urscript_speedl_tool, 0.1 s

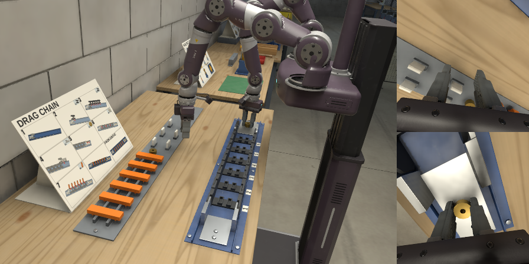R 277 629 1411, 0 100 0, -88 0 47, 27. L -12 575 1171, 0 100 0, 14 0 -99, 42. Base. Camera 656, 3 44 90, 100 -7 0

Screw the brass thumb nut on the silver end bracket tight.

speedl(in_tool([0.000, 0.000, 0.000, 0.03, -0.03, 2.16]), a=5) # right
rq_move(252) # right
speedl(in_tool([0.000, 0.000, 0.000, 0.00, 0.00, 0.00]), a=5) # left
rq_move(142) # left
set_base([0.000, 0.000, 0.00])
